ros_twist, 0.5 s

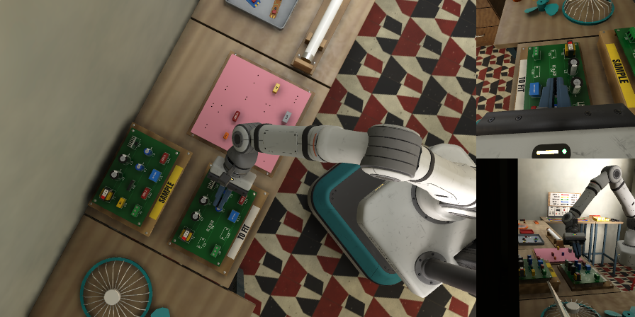R 412 492 84, -32 69 -64, 91 42 0, 4. Camera 373 453 1430, 7 -5 -100, -61 -79 0

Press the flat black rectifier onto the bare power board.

twist: {linear: {x: -0.057, y: 0.107, z: -0.078}, angular: {x: 0.00, y: 0.00, z: 0.00}}
gripper: {position: 0.000}
